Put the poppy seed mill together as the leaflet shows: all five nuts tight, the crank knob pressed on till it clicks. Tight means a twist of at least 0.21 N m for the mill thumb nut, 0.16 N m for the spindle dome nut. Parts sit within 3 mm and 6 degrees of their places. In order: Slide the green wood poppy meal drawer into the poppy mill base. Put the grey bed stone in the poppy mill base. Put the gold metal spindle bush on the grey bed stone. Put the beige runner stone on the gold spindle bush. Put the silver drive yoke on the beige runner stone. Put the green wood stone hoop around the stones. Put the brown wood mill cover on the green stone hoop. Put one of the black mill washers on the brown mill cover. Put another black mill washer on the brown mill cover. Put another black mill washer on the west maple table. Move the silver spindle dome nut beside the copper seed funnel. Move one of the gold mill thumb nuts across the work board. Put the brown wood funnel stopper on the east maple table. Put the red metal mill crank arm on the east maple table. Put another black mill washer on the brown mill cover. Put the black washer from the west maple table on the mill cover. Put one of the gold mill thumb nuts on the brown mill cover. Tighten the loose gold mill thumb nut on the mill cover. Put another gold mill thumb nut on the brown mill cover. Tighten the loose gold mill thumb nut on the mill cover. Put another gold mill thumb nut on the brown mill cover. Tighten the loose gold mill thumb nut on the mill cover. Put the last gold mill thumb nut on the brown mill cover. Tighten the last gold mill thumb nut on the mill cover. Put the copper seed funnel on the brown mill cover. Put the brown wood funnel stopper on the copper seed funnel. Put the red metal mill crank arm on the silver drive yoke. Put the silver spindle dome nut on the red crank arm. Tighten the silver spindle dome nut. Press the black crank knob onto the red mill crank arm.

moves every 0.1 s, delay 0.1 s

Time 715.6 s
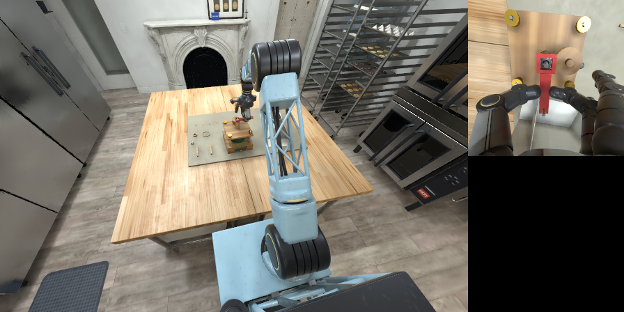C550 R517663467499600500473500596012t500480659i530595676m500515660r470595676e526544364

hold
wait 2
R500501499
R500502499
R500503500
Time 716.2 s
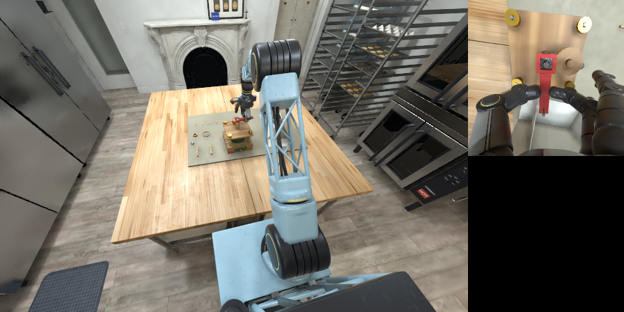C550 R517663467499600500473500596012t500480659i530595676m500515660r470595676e526544364

R500503500
R500503500
R500501500
hold
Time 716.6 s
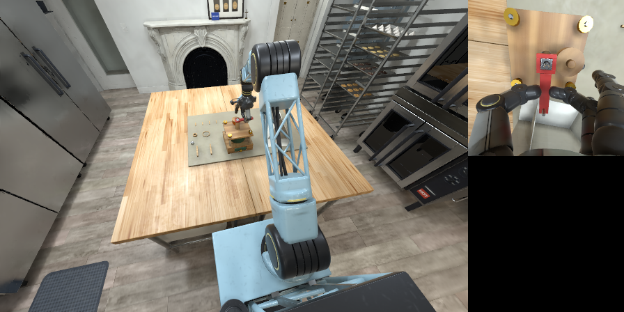C550 R517665467499600500473500596012t500480659i530595676m500515660r470595676e526544365

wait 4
Rt500505497m500493496
Rt500501500m500499500
Rt500499500m500501500
hold
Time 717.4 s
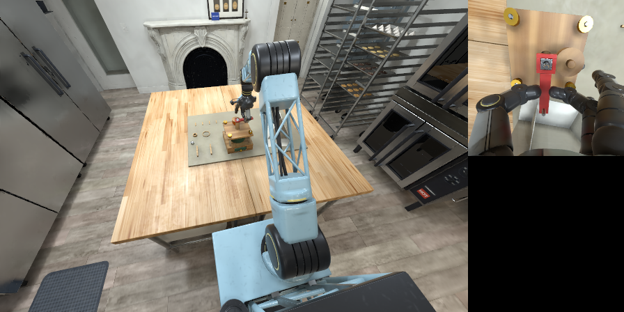C550 R517665467499600500473500596012t500480659i530595676m500515661r470595676e526544365

Rt500498500m500502500
Rt500497500i500511494m500505500r500511494
Rt500494500i500517491m500508500r500517491
Rt500494499i500517490m500507499r500517490
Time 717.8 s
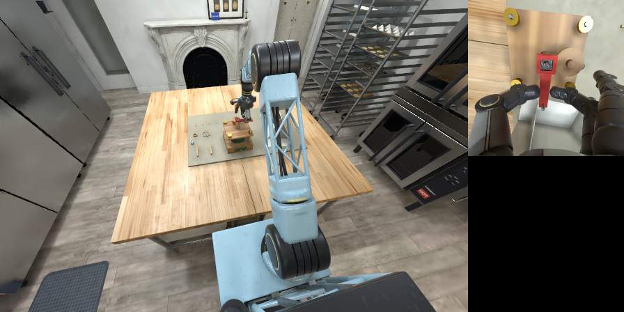C550 R517664467499600500473500596018t500477659i530600674m500518661r470601673e526544365

Rt500497499i500516489r500516489
Ri500513490r500512491
Ri500510492m500501500r500510492
Ri500506495
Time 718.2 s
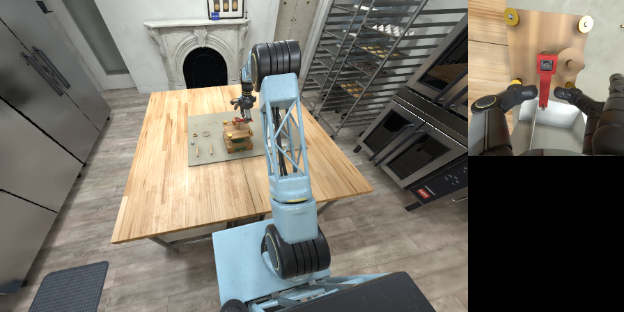C550 R517664467499600500473500596027t500473657i530620661m500524660r470621661e526544365

R500496500
R500488500
R500481500r500501499
R500477499
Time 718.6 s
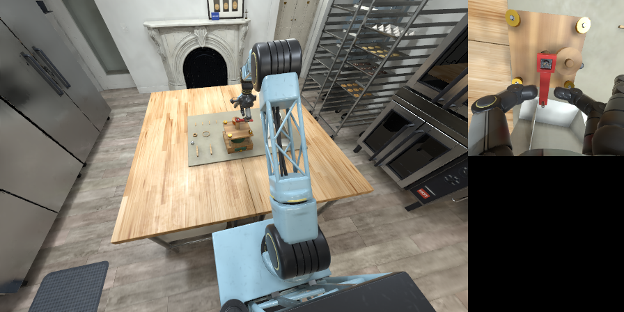C550 R517661467499600500473499596028t500473658i530624657m500524660r470624658e526543364

R500482500
R500491500
Rr500502498
hold
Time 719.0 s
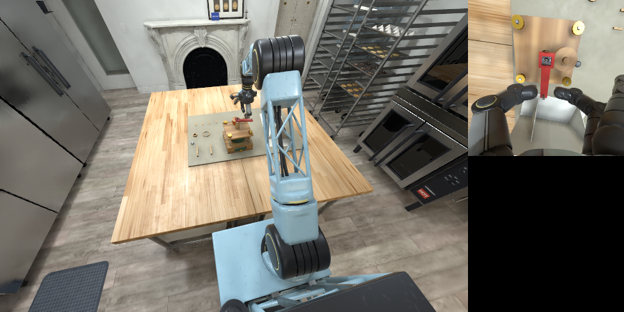C550 R517655467499600500473500596028t500473658i530624657m500524660r470623658e527541362

hold
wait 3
Rt500497503i500499501m500503503r500501499
Rt500485513i500491507m500517513r500493505
Rt500462521i500479515m500540520r500483512
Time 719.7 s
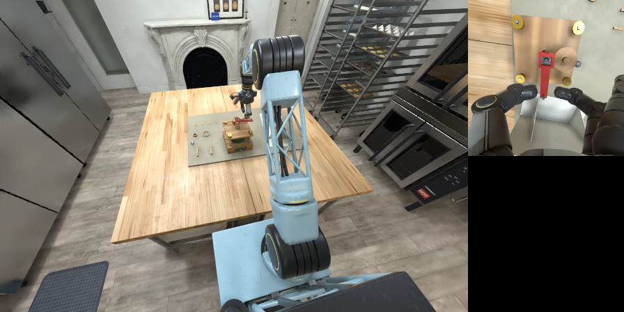C550 R517655467499600500473500596031t500472659i530624658m500526662r470622659e527541362

Rt500447516i500473517m500550515r500475515
Rt500453506i500475513m500543505
Rt500469498r500491504
Rt500483497i500493503m500514498r500494502
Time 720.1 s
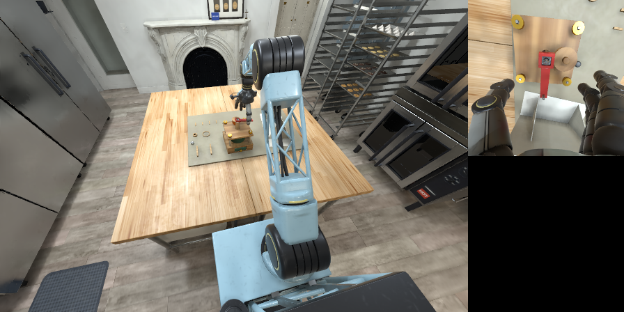C550 R517655467499600500473500596139t500419679i530594676m500580680r470596676e527541362

hold
Rt500497499m500504499
R499497500t500503499i500495500m500496499r500495500
R497493500500499500500t500507499i500492500m500492499r500492500
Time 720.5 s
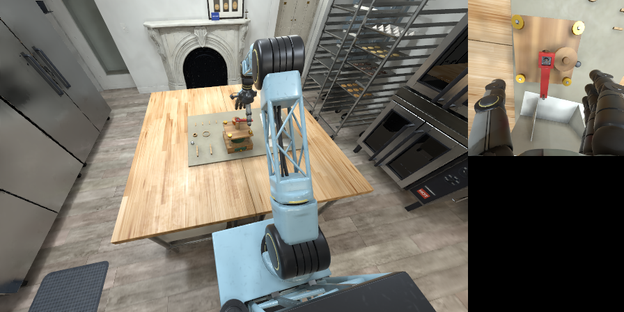C550 R517655467499600500473500596152t500408676i530590678m500590678r470591678e527541362

R491491499500496500500t500509499i500490500m500490499r500490500
R481494498500492500500t500509500i500490500m500491500r500490500
R472500498500489500500t500510500i500490500m500490500r500490500
R466506498500486500500t500508500i500489500m500490500r500490500
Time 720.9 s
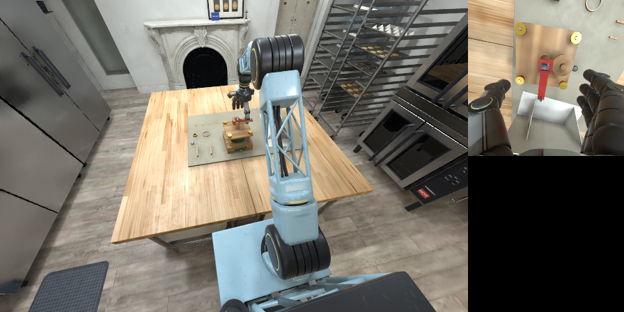C550 R511653467498600500465499594135t500419676i530577678m500577678r470578678e525541361

R465511498500485499500t500507500i500489500m500489500r500490500
R465513498500486499500t500506500i500489500m500489500r500489500
R465514497500486500500t500507500i500489500m500489500r500489500
R466514498500486500500t500508499i500489500m500489500r500489500
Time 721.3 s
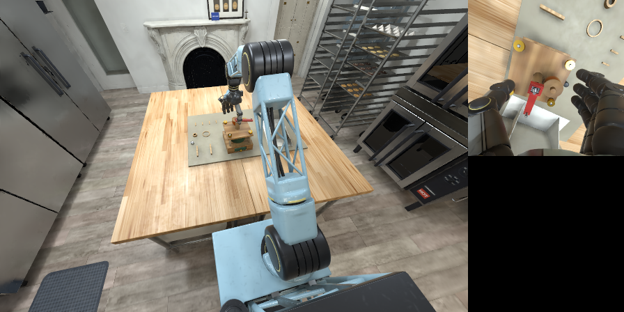C550 R497657466500600499446500584113t500427676i530564678m500564678r470565678e520543363

R466514498500486500500t500508499i500489500m500489500r500489500
R465515498500486500500t500509499i500489500m500489500r500489500
R466515498500486501500t500509500i500489500m500488500r500489500
R466515497501486501500t500510500i500488500m500488500r500488500
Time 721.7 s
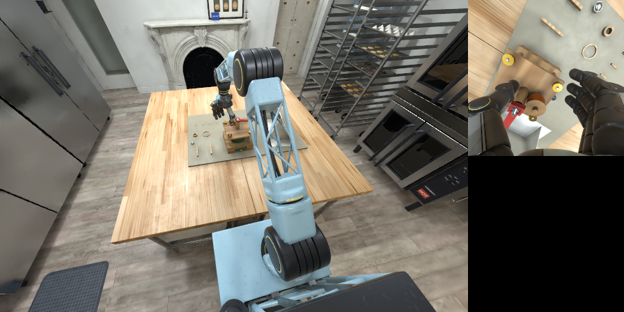C550 R482663465500600499430501571090t500437676i530550678m500550678r470551678e515548365

R467516497501486500500t500511500i500488500m500488500r500488500
R466515498500485500500t500511500i500488500m500489500r500488500
R465515498500486500500t500510500i500489500m500489500r500489500
R466515498501486500500t500511500i500495500m500495500r500495500
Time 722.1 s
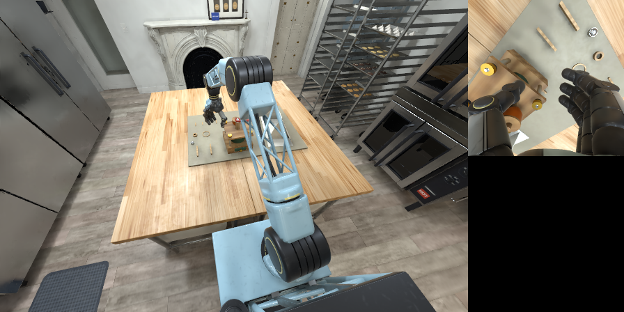C550 R468670465500600499416501554064t500449676i530536678m500536678r470537678e510553368

R466515497501486501500t500511500i500496500m500496500r500495500
R466514497500486501500t500512500
R467515498500486500500t500507500i500499500m500500501r500499500
R466515498501486500500t500503500i500497500m500497500r500497500
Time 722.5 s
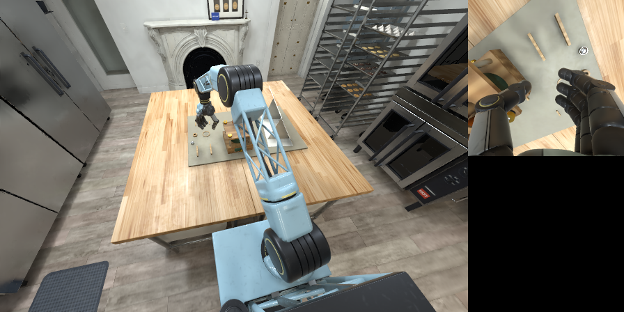C550 R453676464500600499407500535047t500461676i530531678m500531678r470531678e503560370

R466516497501486500500t500501500i500499500m500499500r500499500
R467515498500486500500t500504500
R468516498500487501500i500499500m500499500r500499500
R470517498501488501500t500508498i500497499m500496499r500496499
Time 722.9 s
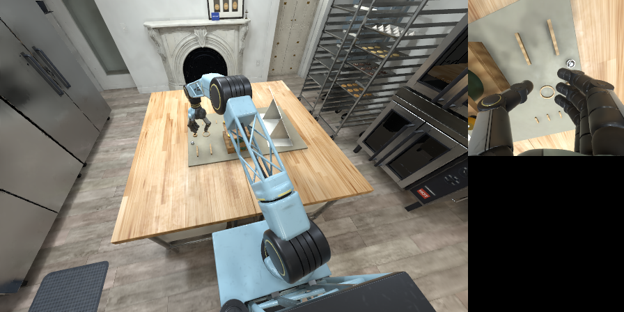C550 R439683463500600499401501515043t500464676i530530678m500530678r470530678e496569373

R473517498501488500500t500502500i500501500m500501500r500501500
R474517498500489500500t500501500
R476519498500490500500r500502500
R480519499501491501500m500501500
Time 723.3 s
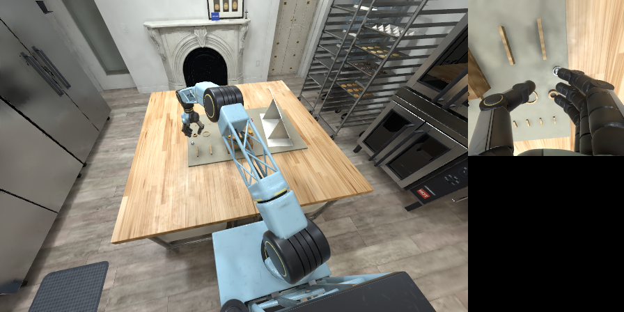C550 R427690462500600499400500498040t500467675i530530678m500530678r470530678e490578375

R483520499501493501500
R487521499500495500500
R491520499500497500500
R496515500
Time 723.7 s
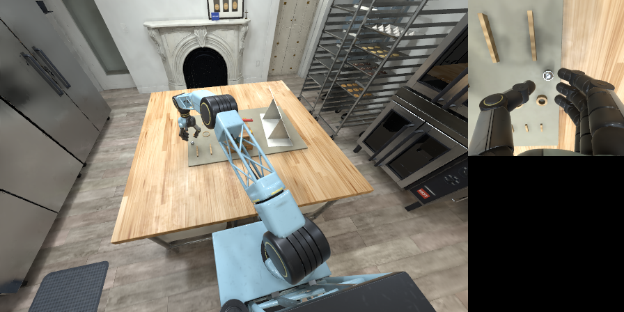C550 R420699462501600499401501489040t500467676i530530678m500530678r470530678e485587376

R500508500501499501500
hold
R501501500500500500500
hold
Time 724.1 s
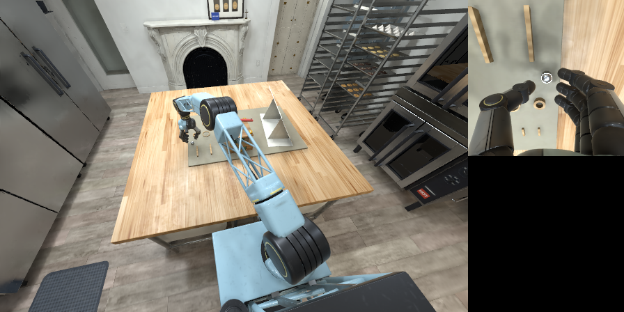C550 R420702462500600500401500487040t500467676i530530678m500530678r470530678e484589377

R500500500
hold
hold
hold
R500509499
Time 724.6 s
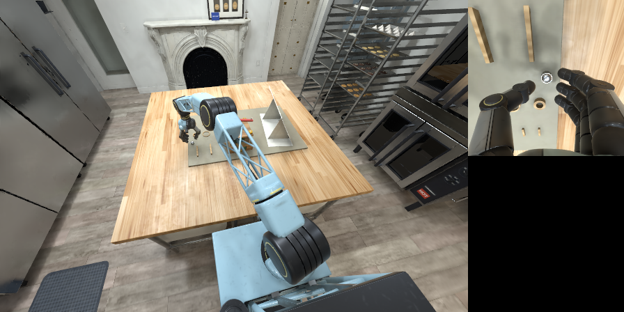C550 R420702462500600500401500488040t500467676i530530678m500530678r470530678e484590377

R499518499
R499524499
R499522500
R500517499
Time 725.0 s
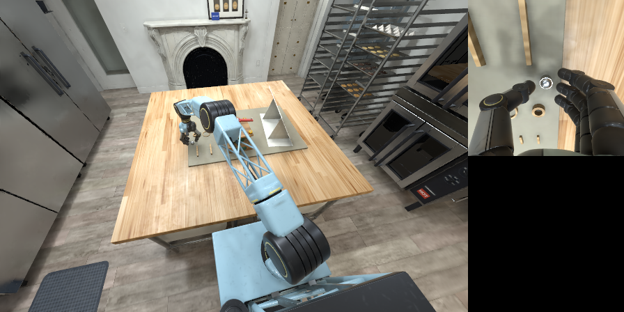C550 R419710461500600500401500488040t500467676i530530678m500530678r470530678e484593377

R500511500
R500506500
hold
hold
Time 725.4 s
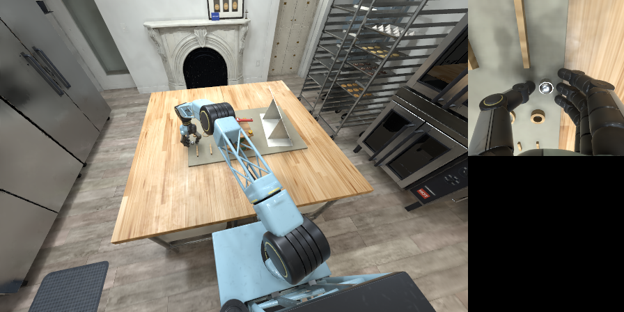C550 R419714461500600500401500488040t500467676i530531678m500530678r470530678e483597378

hold
hold
Ri500501500
hold
Rt500500501r500501501
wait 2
Rt500503500i500497500m500497500r500497500
Rt500505500i500493500m500493500r500495500
Ri500490500m500490500
Rt500506500i500495500m500495500r500494500
Rt500506500i500495500m500501500r500494500
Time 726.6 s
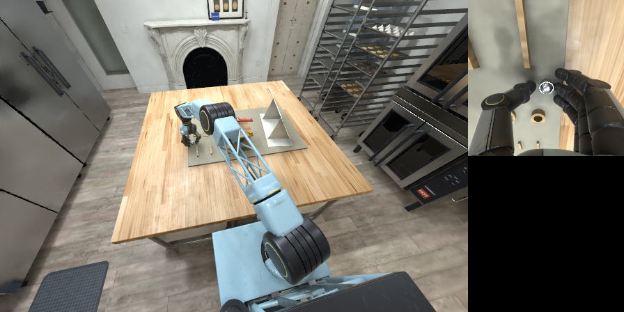C550 R419713462500600500401500488031t500469676i530523678m500524678r470527678e483596378

Rt500506500m500502500r500494500
Rt500507499
Rt500507499
Rt500505498i500499499m500498499r500498499
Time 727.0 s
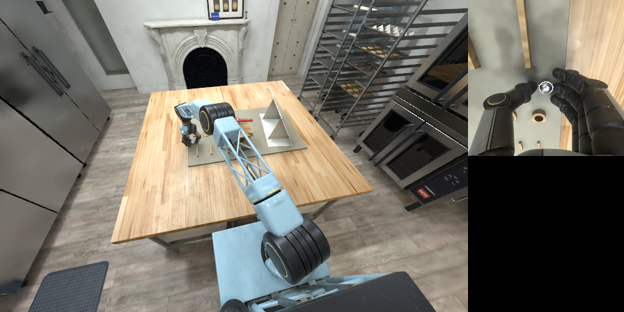C550 R420713462501600500401501488030t500471677i530520678m500525678r470520678e482597378

Rt500509497i500496499m500495499r500496499
Rt500513495i500494498m500493498r500494498
Rt500512496
R499502499
Rm500494499
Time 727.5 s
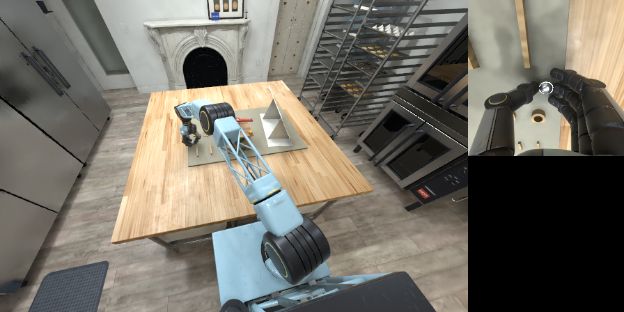C550 R420714462501600500401501488023t500476675i530515676m500522677r470515677e483597378

hold
hold
R499496499
R500489499500499500500
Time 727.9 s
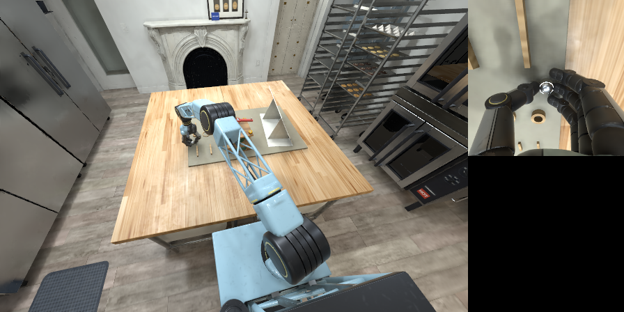C550 R419714461500600500401500488023t500477675i530514676m500523678r470514676e483597378

R509483500500496500500t500508498i500499500m500491497r500499500
R520478501500492500500t500507498m500489497
R532473502500487500500
R538468501500484500500t500506499
